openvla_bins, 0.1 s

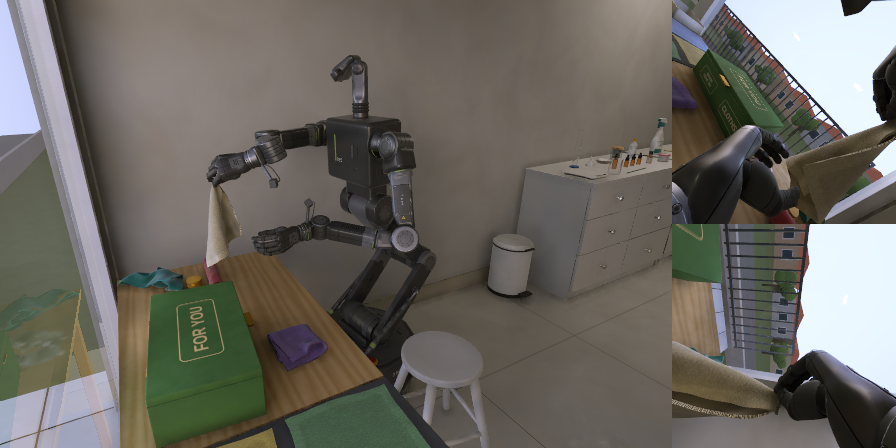R -385 -135 1302, -63 34 70, -71 13 -70, 0, tips 15 50 121, 22 54 125, 3 57 126, -13 49 122, -27 51 109. L -265 44 1375, -98 4 18, 15 -35 92, 42, tips 15 -18 124, 21 -75 125, 4 -75 125, -12 -75 121, -28 -78 109. Base. Camera 1419, -1 -94 -35

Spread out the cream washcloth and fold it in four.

128 128 128 123 129 125 0 128 128 128 128 128 128 128 128 128 128 128 128 128 128 128 130 127 123 128 137 131 116 128 128 128 128 127 128 128 127 128 128 128 128 128 128 128 128 128 128
